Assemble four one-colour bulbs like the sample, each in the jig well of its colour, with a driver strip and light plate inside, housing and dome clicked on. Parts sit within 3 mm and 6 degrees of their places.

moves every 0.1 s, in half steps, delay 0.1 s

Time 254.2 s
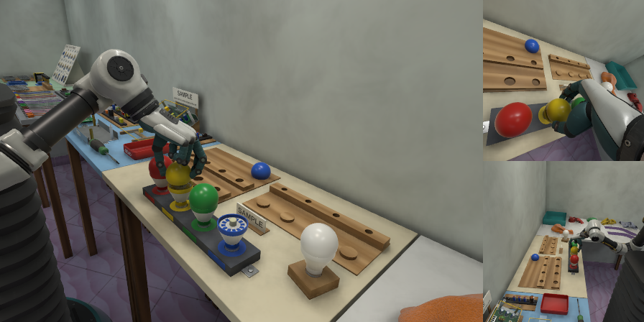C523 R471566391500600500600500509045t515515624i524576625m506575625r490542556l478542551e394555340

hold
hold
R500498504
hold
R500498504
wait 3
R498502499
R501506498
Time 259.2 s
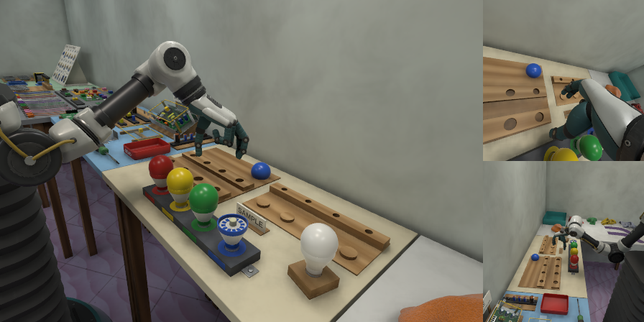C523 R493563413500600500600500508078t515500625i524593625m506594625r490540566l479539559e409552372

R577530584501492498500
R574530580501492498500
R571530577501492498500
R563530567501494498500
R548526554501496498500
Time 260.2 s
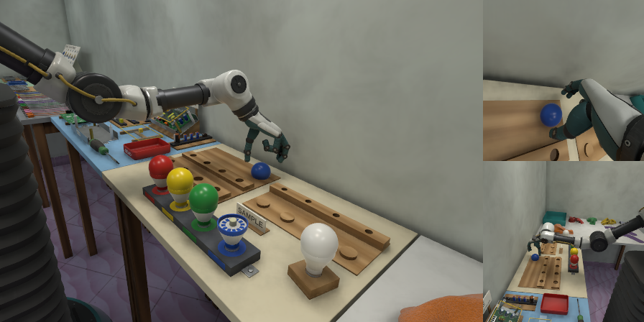C523 R520577442499600500598501518078t515500625i524593625m506594625r490540566l479539559e426530398

R497498501501500498500
hold
hold
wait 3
R496494498
R495494496
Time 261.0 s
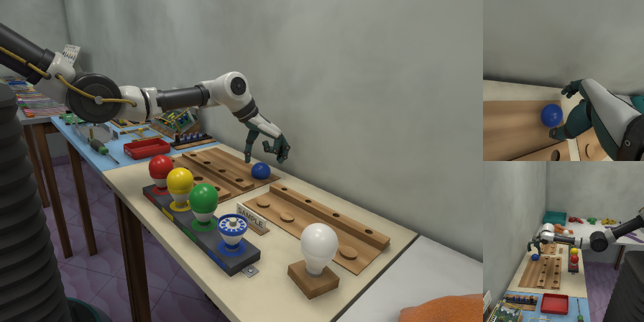C523 R520578442500600500598500518078t515500625i524593625m506594625r490540566l479539559e426530398

hold
hold
hold
R493512501t500504500i500495500m500495500
R488526501
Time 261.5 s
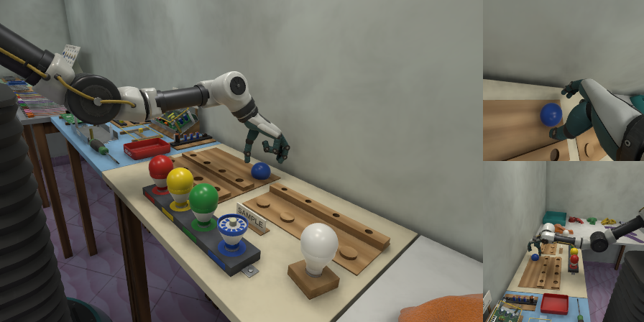C523 R520578441500600500598500518078t515500625i524593625m506593625r490540566l479539559e426531397

R488534501t500504500i500495500m500495500
R496528500t500504500i500495500m500495500
R498522499t500504500i500495500m500495500
R498514499t500504500i500495500m500495500
Rt500504500i500495500m500495500
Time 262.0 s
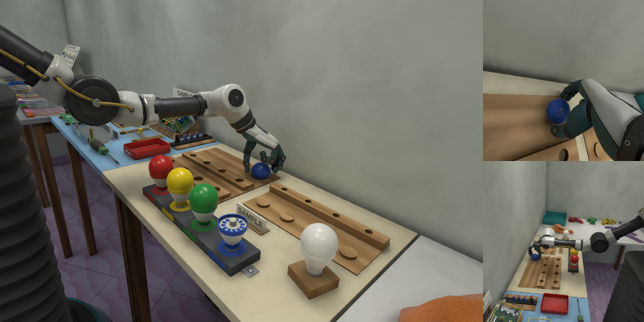C523 R519585441500600500598500518062t515507625i524584625m506584625r490540566l479539559e425532398

R497500501t500504500i500495500m500495500
Rt500504500i500495500m500495500
Rt500504500i500495500m500495500
Rt500499500i499500500m500495500
Rt500501500i500499500m500499500
Rt501515498i499493499m500495498r500501499l500500499
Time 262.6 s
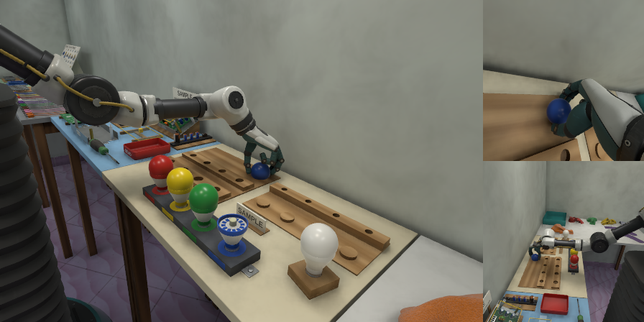C523 R519586442500600500598500518053t515509625i524578625m506577626r490540566l479539559e425531398

R496494498t502530495i499486498m500489497r500500497l500500497
R496484498t503537491i498482496m500484495l501500497
R497474497m500484495r500500497
R495464482500506500500t503536490i498479495m499481494r500500497l501501498
R490460463500512500500r500500497l500500498
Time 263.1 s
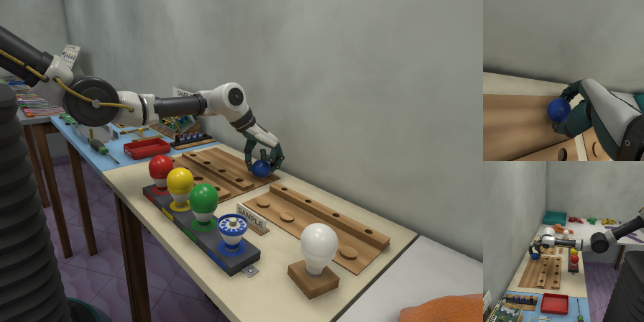C523 R519583441500600500598500517046t515515624i524577625m506576625r490540562l479539556e425532397

R483462438500520500500r500500497l500500498
R480464417500526500500r500500497l500500498
R476468400500530500500
R475468393500530500500t502536490r499501498l500501498
R474470390499532502500
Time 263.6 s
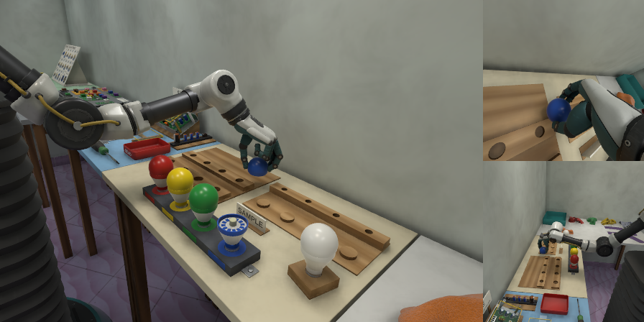C523 R515575423501600501600499498045t515515624i523576625m505575625r491540558l479540553e421541387

R474470390499532502500
R475470393499532502500r500502499l500501499
R475470393498532499500
R476468391498532499500
R476470391499532502500
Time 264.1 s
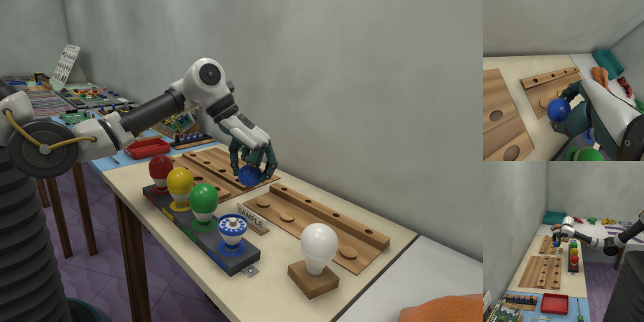C523 R509569396501600500596499471045t515515624i523576625m505575625r490542556l478541551e419547367

R476470391499532502500
R475470393499532502500
R476474396500530500500
R476478400498528499500t501536490r500501499
R480492417497524501500
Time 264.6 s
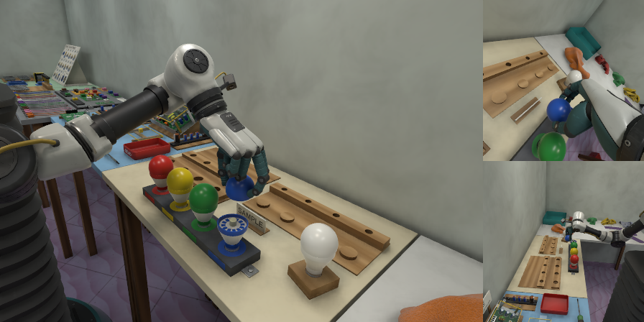C523 R503563369501600501584500446045t515515624i523576625m505575625r490542556l478542551e420543340

R484504436499520502500
R490516463499514502500
R494520484
R497516497500502500500
R499508502
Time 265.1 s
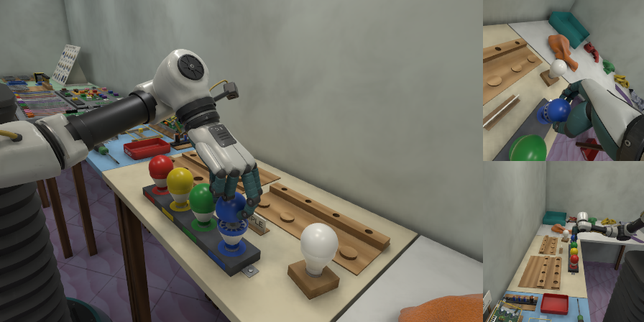C523 R500566357500600500577500436045t514515624i523576625m505575625r490543556l478542551e419535323

hold
R499498502
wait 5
R498498504
R500498504
hold
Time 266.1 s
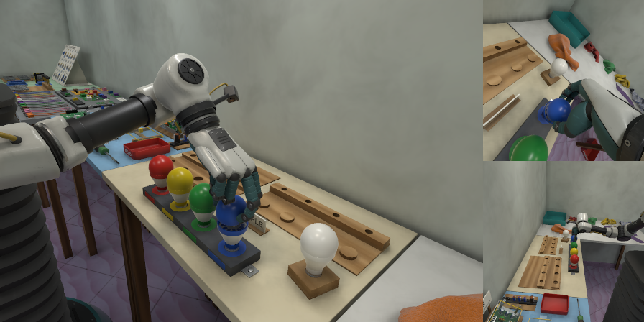C523 R500566357500600500577500436045t514515624i523576625m505575625r490543556l478542551e419536324

hold
hold
R500502500
R502508501
R502510501
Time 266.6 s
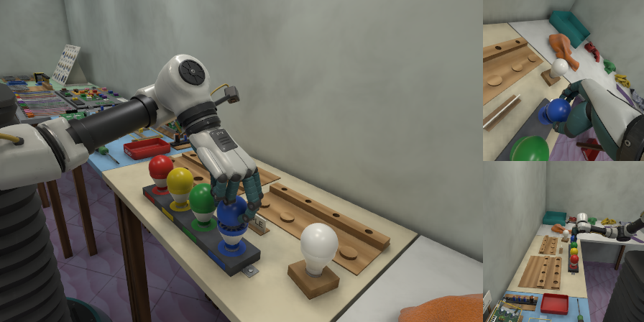C523 R501567358500600500577500436045t514515624i523576625m505575625r490543556l478542551e419536324

R499510502
R497510501
R497512501
R497514501
R497518501
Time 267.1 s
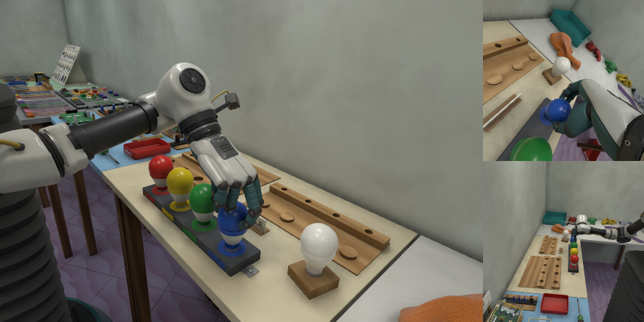C523 R501570358500600500577500436045t514515624i523576625m505575625r490543556l478542551e418538325

R497526501
R497532501
R498534499t504536490i499481496
R498534499
hold
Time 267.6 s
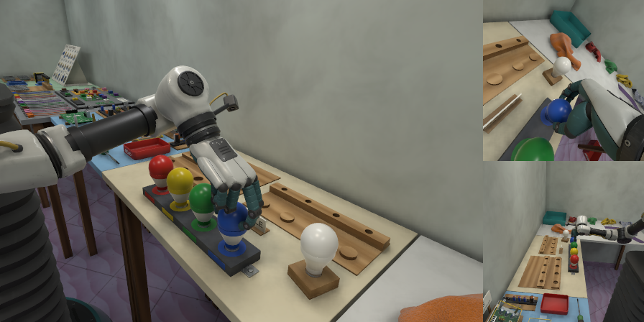C523 R501571358502600500577499436045t513514624i524575625m505574624r490543556l478542551e417539326

R496530500
R496516500
R496500500
R497490501499508502500
R497482503499514502500
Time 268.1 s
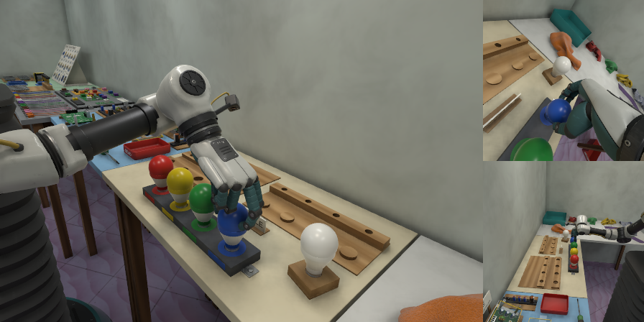C523 R501570357500600500577500436045t513514624i524575625m505574624r490543556l478542551e418538326

R496482505500516500500
R496484505500514500500
hold
hold
R498496504
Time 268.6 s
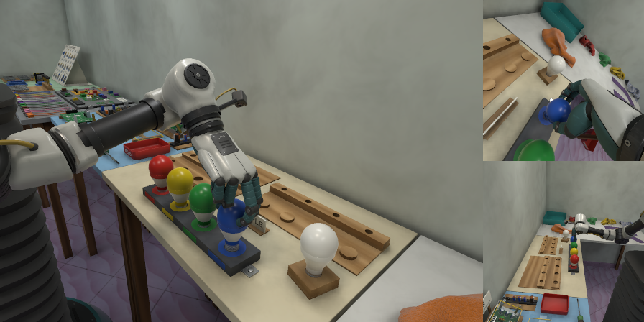C523 R501568357500600500570500428045t513515624i525575625m505574624r490543556l478542551e419539330

hold
hold
R497504503t502519497i498490498m500491498
R497510503t499500500i500499500m500499500
R497510503t500498500i500502500m500502500
R499502502t500496500i500504500m500504500
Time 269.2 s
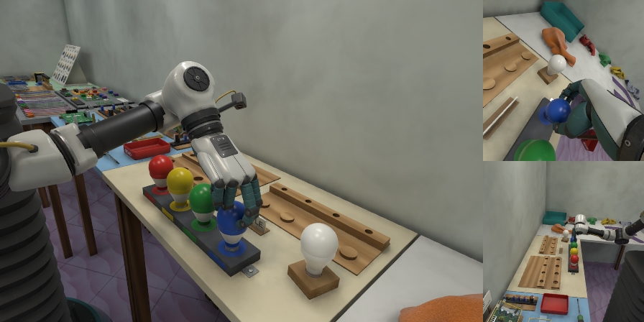C523 R501570358500600500570500428048t513513624i525577626m505574625r490543556l478542551e418540330

R499494502t501492500i500509500m500512501r500499502l500499501
R500490500t502482499i499522499m500526500r500498506l501497503
R499478502t502484500i499519500m501522500r500499504l501498505
R503464503t501490500i499511500m501512500r500497504
R510444511t501498500i500501500m501502500r500498504l500500502
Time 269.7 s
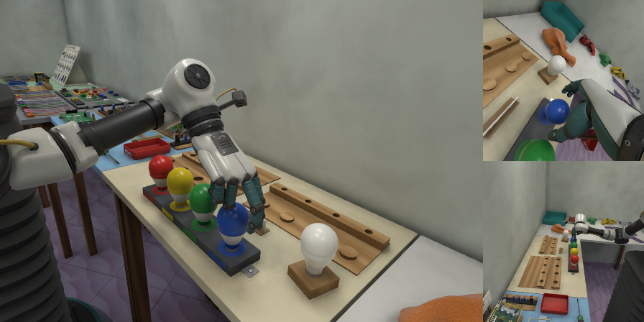C523 R501568358500600500570500428090t515494624i524600625m506600625r490541560l479539555e419539330

R522434520i500499500l500500502
R539432536m500499500
R554440552r500500502l500500502
R558454556r500501501
R553470549r500501501l500500502
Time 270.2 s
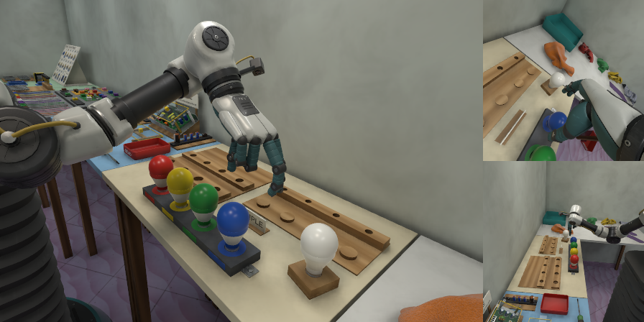C523 R510553365499600500570501428090t515494624i524599626m506599625r490539565l478539558e428538342

R539484535r500501501
R526490525
R512494512
hold
hold
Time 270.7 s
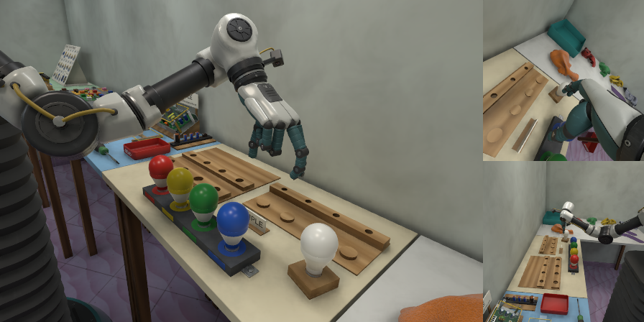C523 R518551372499600500570501428090t515494624i524599626m506599625r490540566l478539560e434535359

hold
hold
hold
R496496500
hold
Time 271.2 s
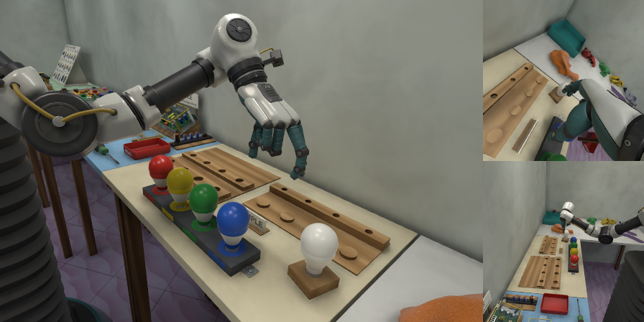C523 R518551372500600500570500428090t515494624i524599626m506599625r490540566l478539560e434535359

hold
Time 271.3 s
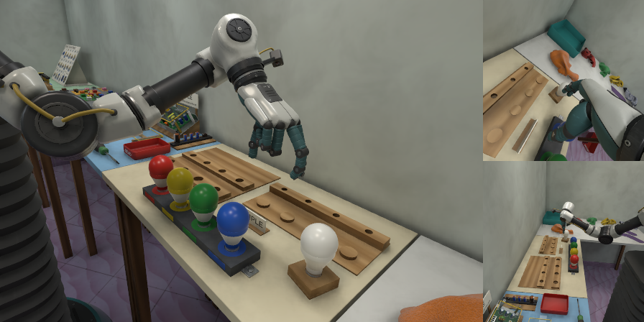C523 R518551372500600500570500428090t515494624i524599626m506599625r490540566l478539560e434535359

hold
hold
hold
hold
hold
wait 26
done
